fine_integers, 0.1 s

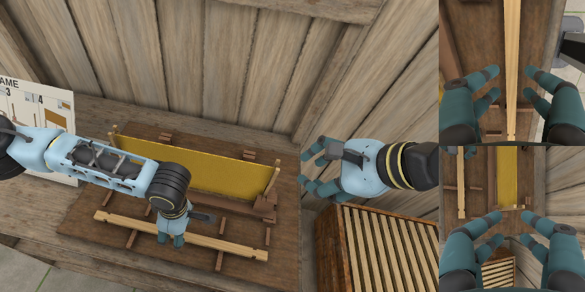R 457 -305 331, 38 43 -82, 91 1 42, 24, tips 19 -20 131, 19 20 131, -19 20 131, -19 -20 131. L 369 -56 87, 0 0 -100, -100 -1 0, 32, tips 18 24 131, 19 -24 131, -19 -25 131, -19 25 131. Base. Camera 189 -160 679, 62 8 -78, 22 -97 7
45681,-30493,33088,-19976,-22330,-9339,2414,1866,-2025,13091,1857,2009,13086,-1857,1982,13115,-1857,-2000,13094,36869,-5583,8727,22269,-22112,-27,3239,1832,2429,13111,1857,-2430,13114,-1857,-2463,13084,-1857,2463,13144,0,0,0

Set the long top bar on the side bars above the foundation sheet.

45683,-30493,33085,-19975,-22330,-9336,2486,1867,-2036,13094,1857,2039,13079,-1857,1973,13121,-1857,-1939,13140,36795,-5606,6667,22269,-22112,-29,3289,1833,2406,13120,1857,-2455,13140,-1857,-2491,13157,-1857,2498,13151,-7,3,-2
